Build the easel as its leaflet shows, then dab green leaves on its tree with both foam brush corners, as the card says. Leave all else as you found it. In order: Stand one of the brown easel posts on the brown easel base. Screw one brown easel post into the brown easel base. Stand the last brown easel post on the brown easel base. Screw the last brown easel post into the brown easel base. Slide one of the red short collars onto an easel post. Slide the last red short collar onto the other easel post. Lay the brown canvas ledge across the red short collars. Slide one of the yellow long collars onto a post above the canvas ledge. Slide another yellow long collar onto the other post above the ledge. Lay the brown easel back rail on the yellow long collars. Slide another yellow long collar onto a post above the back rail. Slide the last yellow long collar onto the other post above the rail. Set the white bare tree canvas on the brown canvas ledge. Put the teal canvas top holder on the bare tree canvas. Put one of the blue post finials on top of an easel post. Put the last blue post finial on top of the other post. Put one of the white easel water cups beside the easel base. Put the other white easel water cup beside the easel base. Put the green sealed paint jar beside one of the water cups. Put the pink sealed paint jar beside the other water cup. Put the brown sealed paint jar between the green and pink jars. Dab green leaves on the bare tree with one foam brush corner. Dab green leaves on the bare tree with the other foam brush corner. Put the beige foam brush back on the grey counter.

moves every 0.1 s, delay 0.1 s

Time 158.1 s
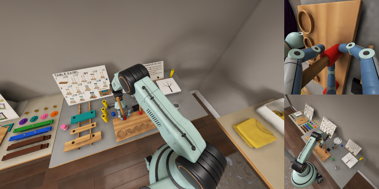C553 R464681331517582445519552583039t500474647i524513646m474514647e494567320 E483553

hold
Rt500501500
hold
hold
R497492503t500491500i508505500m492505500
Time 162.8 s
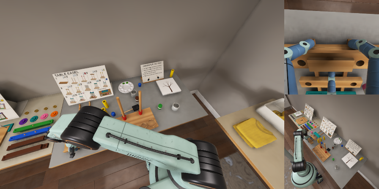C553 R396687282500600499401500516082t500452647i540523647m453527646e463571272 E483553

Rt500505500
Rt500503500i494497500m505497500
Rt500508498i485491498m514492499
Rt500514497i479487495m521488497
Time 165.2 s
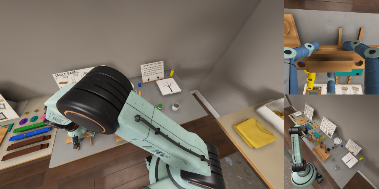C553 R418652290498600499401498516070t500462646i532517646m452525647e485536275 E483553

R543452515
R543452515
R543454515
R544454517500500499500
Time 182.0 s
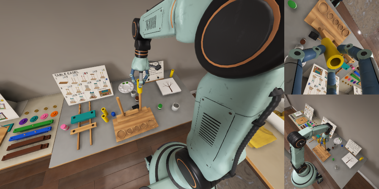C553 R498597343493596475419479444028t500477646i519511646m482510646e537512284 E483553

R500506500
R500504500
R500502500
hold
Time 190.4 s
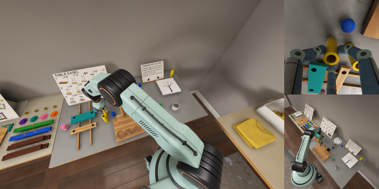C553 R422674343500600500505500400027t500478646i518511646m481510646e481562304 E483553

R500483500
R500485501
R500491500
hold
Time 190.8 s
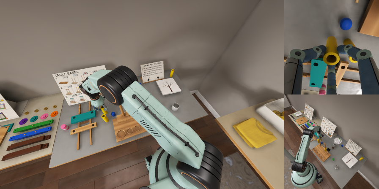C553 R422667343500600501505501400026t500479646i518511646m481510646e483558303 E483553

hold
hold
R501489500
R503477500
R508462498
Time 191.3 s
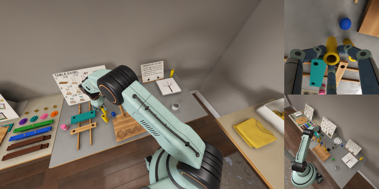C553 R422665343500600500505500400026t500479646i518511646m481510646e484556302 E483553

R514451496499501500500
R518442494
R521439493500502499500
R522437493500504499500
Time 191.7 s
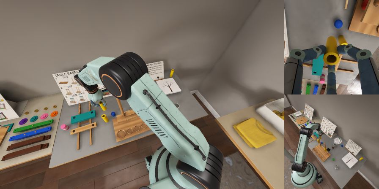C553 R428645341499600500504500400026t500479646i518511646m481510646e492542298 E483553

R522436493500506499500
R524437493500508498500
R527439492500508498500
R535444489500508498500
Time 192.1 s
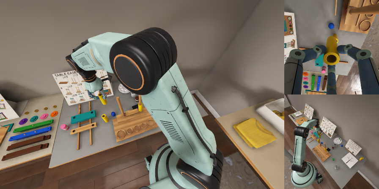C553 R438617338500600501496501400026t500479646i518511646m481510646e505526290 E483553

R541451487500507498500
R543460486500506499500
R541470487500504499500
R532484490
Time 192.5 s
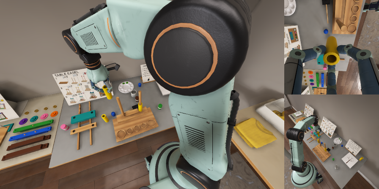C553 R455595333501600502485502401026t500479646i518511646m481510646e521514280 E483553

R522494493
R511499497
hold
R500500500
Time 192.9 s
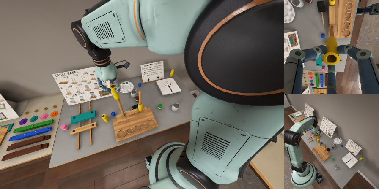C553 R465591330502600502484502401026t500479646i518511646m481510646e530510275 E483553

hold
hold
R500502501
R500505501499501499500
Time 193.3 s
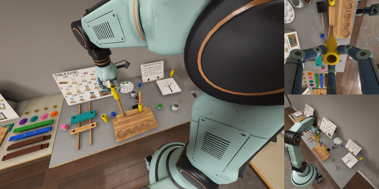C553 R465591330502600502484502401026t500479646i518511646m481510646e530510275 E483553

R500506501
R499505501
R500505500
R500506500
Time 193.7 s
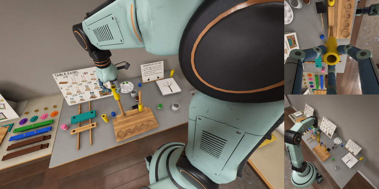C553 R465593330503600501483501401026t500479646i518511646m481510646e528511276 E483553

R500506500i491493495m511495495
R500505500
R500504500
R500502500
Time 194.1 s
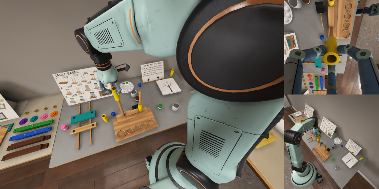C553 R465596330503600501483501401026t500478646i518510646m482511646e528511276 E483553

hold
hold
R500510500t500507497i491495496m510495496
R500522500t500506498i492496497m508496497
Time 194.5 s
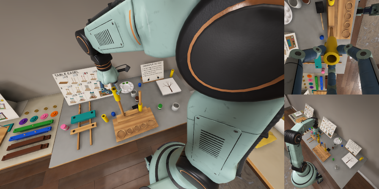C553 R465597330503600501483501401026t500478646i518510646m482511646e528511277 E483553

R500533500i493496497
R500539500t500505498i494496497m507497497
R500538499
R500533499499499500500i495496498m506497498
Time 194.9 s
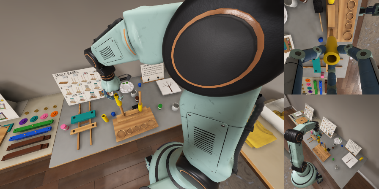C553 R465612330503600501483501401027t500478646i519511646m482511646e525513279 E483553

R500520500495500499500t500504499
R500510502490500497500i495497498
R500505503486501495500i494497498m505497498
R499504503483501494500
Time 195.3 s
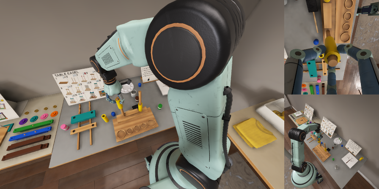C553 R465620330507599490483491402027t500478646i519510647m481511647e520517285 E483553

R499505503482501493500
R500505503482501493500
R500505502481500494500
R500506502481500494500
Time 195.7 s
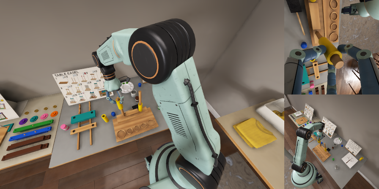C553 R465621331516592464480468408028t500478646i520511647m481511647e512526296 E483553

R500507502485501494500
R500509501489501495500
R500520499493500497500
R500533499t500503499m507498498
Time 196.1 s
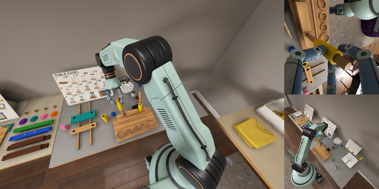C553 R465625331523582447477452416030t500479646i521512648m480511647e505537306 E483553

R501543499499500500500
R501549498
R500548498
R500541499
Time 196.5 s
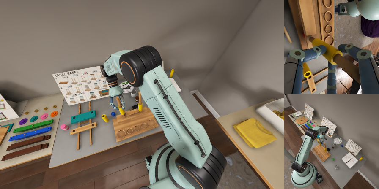C553 R465644331523581445476450417030t500478646i521512648m480512647e501545311 E483553

R501530499
R501518498
R501509498
hold
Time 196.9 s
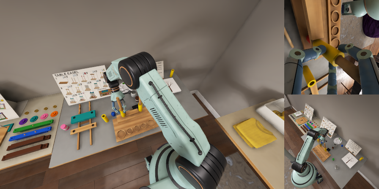C553 R465654331523581446477450416030t500478646i521512648m481514647e498552314 E483553

Rt500503499i492496496
hold
R500500500
hold
Ri491496496m506494497
hold
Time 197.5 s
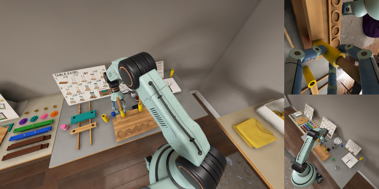C553 R465654331523581446476450416030t500478646i521512647m481514647e498552314 E483553

R500500500
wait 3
Ri492497497m506494498
R500501499t500501500i496499499m503497499
R500502498t500499500i501500500m500501500
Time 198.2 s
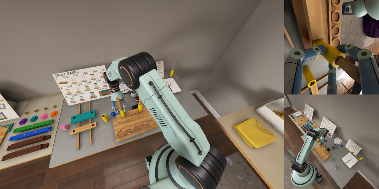C553 R465654331523581446477451416030t500478646i520512647m480513647e498552314 E483553

Rt500497500i502501500m498501500
R500502499t500496500i503502500m497502500
hold
hold
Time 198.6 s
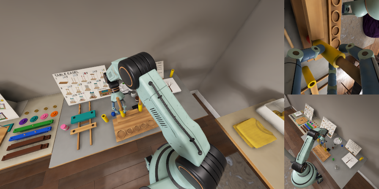C553 R465655331523581446476450416036t500474646i522513647m479515647e498552314 E483553

hold
Rt500501500m499500500
Rt500500501i500500499m499499499
Rt500499500
Rt500499500
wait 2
R504491498t500493500i507503500m493503500
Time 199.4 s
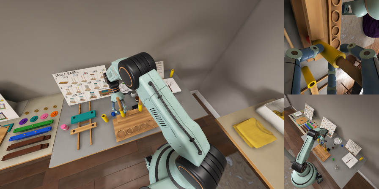C553 R465655331523581446476450416039t500472647i524514647m476514646e498552314 E483553

R509481496t500485500i514507500m486507500
R513473494t500486500
R514466492
R512456492i503502500m497502500
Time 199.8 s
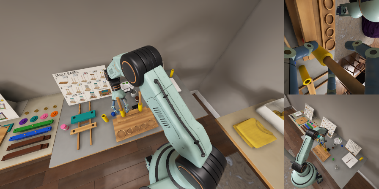C553 R469646329523581446476451416066t500459647i536520647m464520647e501546312 E483553

R509448493
R505442493499500499500
R501437493500502498500
R496435493503506496500
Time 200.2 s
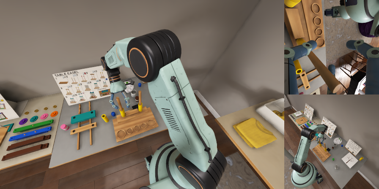C553 R473622326523581445475451417070t500457647i537521647m463521647e509533304 E483553

R492436492506509493500
R486444487507512492500
R480455482507513492500
R474476477507513492500
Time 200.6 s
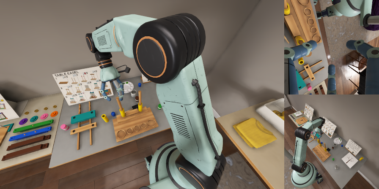C553 R468596321522584450459462417070t500457647i537521647m463522647e514523294 E483553

R467496472507514493500
R460515470509516493500
R455528470511518493500
R452534475512519494500
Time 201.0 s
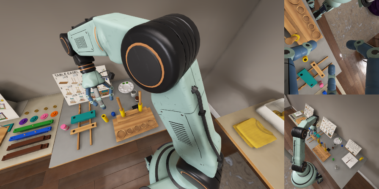C553 R453596309522587457437478425070t500457647i537521647m463522647e510522288 E483553

R450537481513520495500
R448538489513521497500
R447538496513521498500
R449540500513521499500
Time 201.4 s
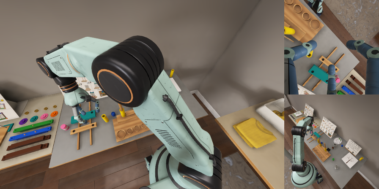C553 R431612302517593468416497446070t500457647i537521647m463522647e497529285 E483553

R451543503513520501500
R454547505513520502500
R458550506512520502500
R461553507511519503500
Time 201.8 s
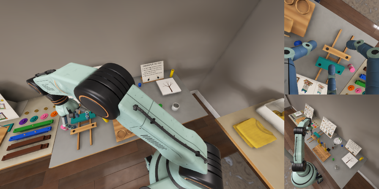C553 R410632303510598482404505474070t500457647i537521647m463522647e482543285 E483553

R464555507510518503500
R467557507509517503500
R470557507508516504500
R476554506507514504500
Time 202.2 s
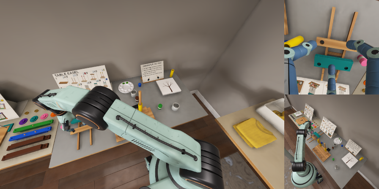C553 R394656306504600493400504501070t500457647i537521647m463522647e470562284 E483553

R483549505506511503500
R490537503504507502500
R495524502502503502500
R498512501
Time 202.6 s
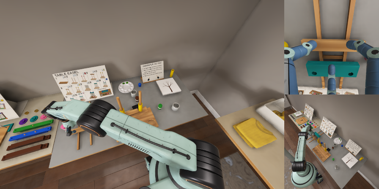C553 R388673307501600499401501516070t500457647i537521647m463522647e464579283 E483553

hold
hold
hold
R498506498501500500500
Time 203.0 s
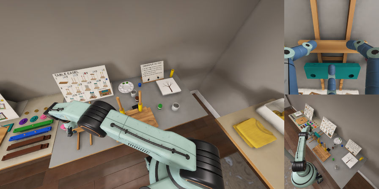C553 R387676307500600500401500516070t500457647i537521647m463522647e464581284 E483553

R497513497
R498518497
R500521499
R500518500
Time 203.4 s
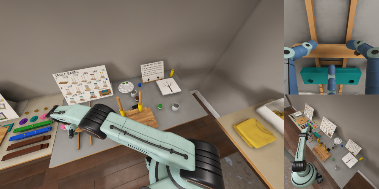C553 R386682306500600500401500516070t500457647i537521647m463522647e463585283 E483553

R500514500
R500508500
hold
hold
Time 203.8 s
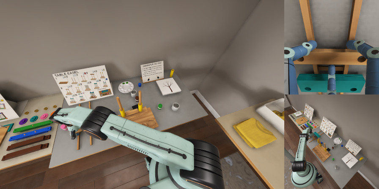C553 R386687306500600501401500516070t500457647i537521647m463522647e462589283 E483553

hold
R500501500
R500503500
R500505500
R500500500
hold
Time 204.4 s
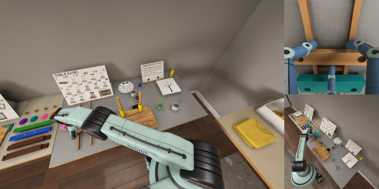C553 R386688307499600500401499516069t500457647i537521646m463522647e462590283 E483553

hold
hold
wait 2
Rt500505500i496498500m504498500
Rt500512500i490494500m510494500
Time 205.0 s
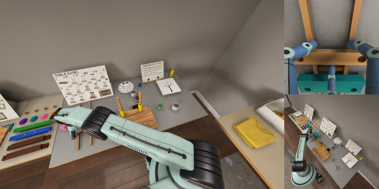C553 R386687306500600500401500516070t500457647i537521647m463522647e462590283 E483553

Rt500512500i490494500m510494500
Rt500507500i493496500
Rt500504499i495497499m505497499
Rt500506498i493496497m509495497
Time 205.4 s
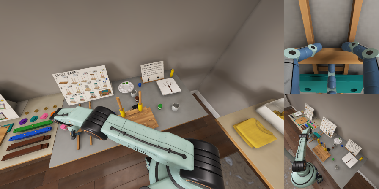C553 R386688306500600501401500516049t500468647i528516647m471517647e462590283 E483553

R500499500t500508497i490495496m512493496
R500493500
R500485500t500507498i492499498m514491495
R500483500i493502499
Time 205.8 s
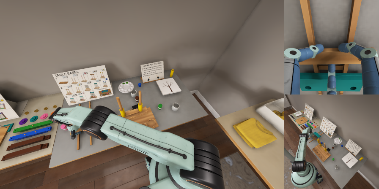C553 R386685306500600501401500516042t500472645i524511644m472517647e463588283 E483553

R500485500m512491496
R500490500t500505499
Ri493502499
hold
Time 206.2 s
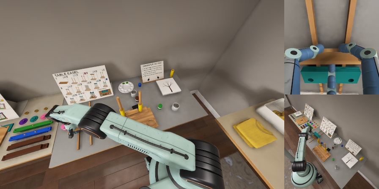C553 R386680306500600501401500516042t500473645i523512645m471517647e463584283 E483553

hold
R504490501
R510479502i493503499m513491495
R519466504
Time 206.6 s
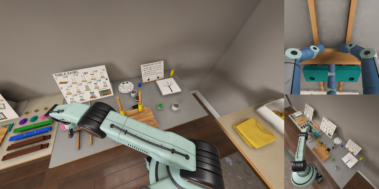C553 R388677307500600501401500516042t500473646i523512645m471517647e464582283 E483553

R526456505
R532448506i494497497m514492495
R536444507500501499500
R537444508
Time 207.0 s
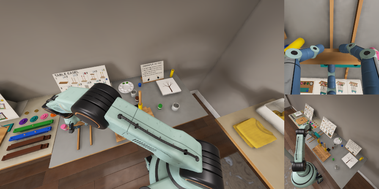C553 R400657309499600501401499516041t500473645i523512645m471517647e472559284 E483553

R538444508
R539445508t500505498i494501499
R540444509500501499500
R541445509
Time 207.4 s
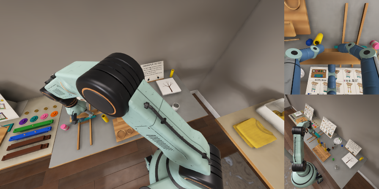C553 R417633313499600501401499517040t500474645i523510644m471517647e488536283 E483553

R541447510i493502499m512491496
R544449511501500498500
R547455512
R554466516
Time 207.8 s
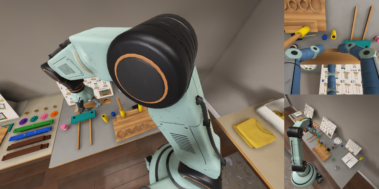C553 R436610317499600502402499518040t500474645i522511645m471517647e507521280 E483553

R560479519
R563491522
R563499523
R558505521
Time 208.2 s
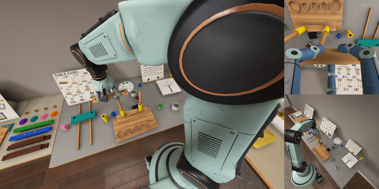C553 R462603326499600502402499518040t500474645i522511645m470517647e525512276 E483553

R550508518i493502498m513491495
R536508514
R522508509
R510505505
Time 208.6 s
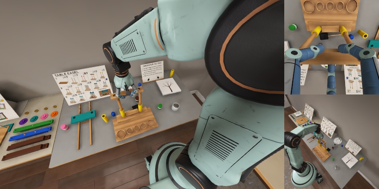C553 R481606333500600502402499518040t500474645i522511645m470516647e535509274 E483553

R503502501
hold
hold
hold
R499502500
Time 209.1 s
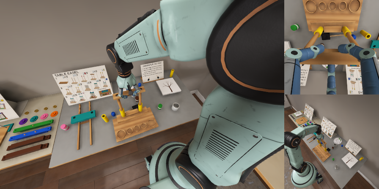C553 R482607334500600503402500518040t500474645i522511645m470516647e535509274 E483553

R499504499499500500500
R499505499499499500500i493503498
R499506499
R500506499i495498498m514493495
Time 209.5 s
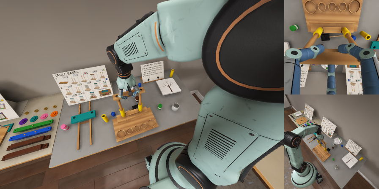C553 R482609333501600502401500517040t500474645i521512645m470516647e535509275 E483553

R500505500
R500505500
R500506500
R500504500
